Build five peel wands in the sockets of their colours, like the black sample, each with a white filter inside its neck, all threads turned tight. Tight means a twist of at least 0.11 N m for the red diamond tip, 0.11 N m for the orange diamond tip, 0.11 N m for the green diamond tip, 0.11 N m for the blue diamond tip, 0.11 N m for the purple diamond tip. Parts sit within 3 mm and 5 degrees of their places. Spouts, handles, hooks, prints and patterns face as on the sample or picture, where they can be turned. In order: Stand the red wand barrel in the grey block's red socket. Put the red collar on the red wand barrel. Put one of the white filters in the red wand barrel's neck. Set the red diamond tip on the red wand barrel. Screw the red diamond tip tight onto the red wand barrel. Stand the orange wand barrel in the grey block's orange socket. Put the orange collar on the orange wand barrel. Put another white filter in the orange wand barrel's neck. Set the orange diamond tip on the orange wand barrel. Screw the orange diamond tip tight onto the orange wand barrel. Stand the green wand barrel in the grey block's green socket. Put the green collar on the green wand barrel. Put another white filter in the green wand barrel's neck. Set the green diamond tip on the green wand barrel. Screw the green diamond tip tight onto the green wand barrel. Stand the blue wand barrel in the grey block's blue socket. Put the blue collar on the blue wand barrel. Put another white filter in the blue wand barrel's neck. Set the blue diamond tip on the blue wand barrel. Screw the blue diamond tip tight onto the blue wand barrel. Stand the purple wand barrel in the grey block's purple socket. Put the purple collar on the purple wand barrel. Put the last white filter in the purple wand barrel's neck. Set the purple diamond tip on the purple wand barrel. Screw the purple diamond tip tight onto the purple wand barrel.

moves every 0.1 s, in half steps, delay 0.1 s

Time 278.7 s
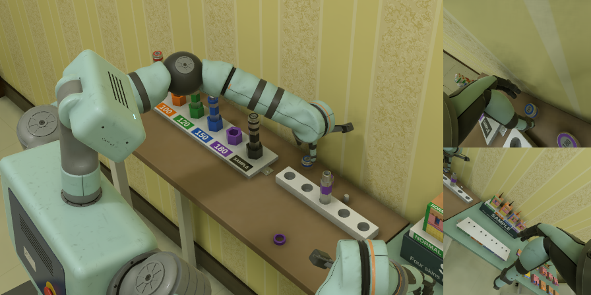C543 R552728407500600500583500556081t513490603i518589604m503590605e490726351 L537796568511599504530500405053t513494605i520428605m505428605e469729557

L499504502
hold
hold
hold
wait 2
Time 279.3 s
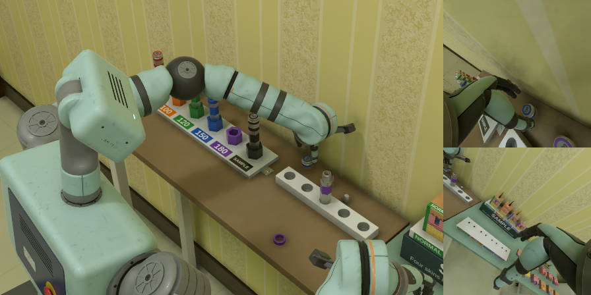C543 R552728407500600500583500556081t513490603i518589604m503590605e490726351 L538797568511599505533501405053t513494605i520428605m505428605e470731555

L493496502
hold
hold
hold
L496512502t500495500i500506500m500506500
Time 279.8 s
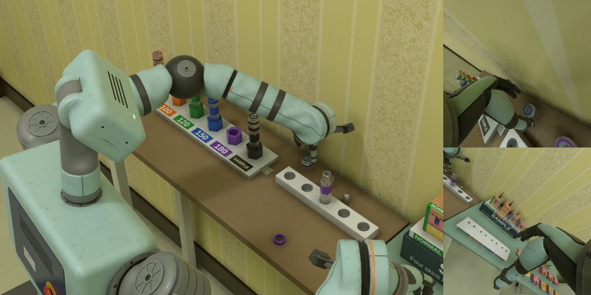C543 R552728407500600500583500556081t513490603i518589604m503590605e490726351 L537797568511599505533501405053t513494605i520428605m505428605e470730556

L494526501498500499500t500489500i500511500m500511500
L494532501t500489500i500512500m500512500
L494530501t500489500i500512500m500513500
L494524501t500490500i500511500m500511500
